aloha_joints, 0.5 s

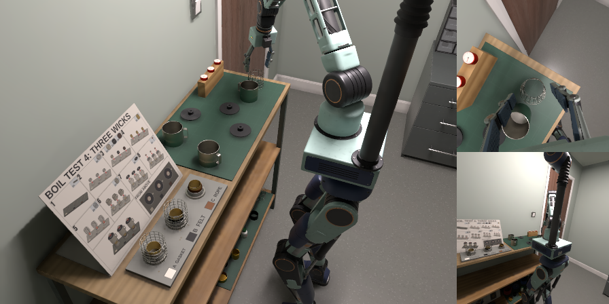R joints 38 38 -9 98 11 35 -8, 436 -400 108, 14 -12 -98, -71 -71 -1, 87. Torso joints 417. Base. Camera -32 1083 1004, 28 -69 -67, -93 -38 0
[0.665, 0.659, -0.159, 1.702, 0.193, 0.607, -0.146, 0.63, 0.417, 0.000, 0.000, 0.000]

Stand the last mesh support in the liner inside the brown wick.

[0.662, 0.666, -0.158, 1.716, 0.194, 0.580, -0.146, 0.63, 0.417, 0.000, 0.000, 0.000]
